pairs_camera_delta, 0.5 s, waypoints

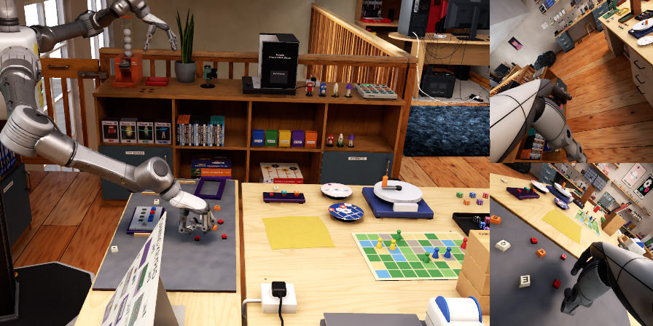R -142 207 1501, 3 93 38, 100 -3 -1, 16, tips 16 28 122, 18 74 124, 7 47 80, -11 43 71. L -361 -489 2150, -4 93 37, -93 10 -35, 104, tips 9 10 133, 25 -112 135, 6 -113 135, -11 -113 131. Base. Camera 804, 4 -93 -37

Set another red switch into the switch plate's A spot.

R: position x=-2 y=+19 z=+23 rotation rx=+0.2 ry=+0.8 rz=-0.1 grip=-11 thumb thumb_x=+1 thumb_y=+8 thumb_z=+0 index index_x=+1 index_y=-8 index_z=+0 middle middle_x=+0 middle_y=+0 middle_z=+0 ring ring_x=+0 ring_y=+0 ring_z=+0 | L: position x=+0 y=+0 z=+0 rotation rx=-0.1 ry=+0.0 rz=+0.0 | base forward=+0 left=+0 turn_left=+0.0
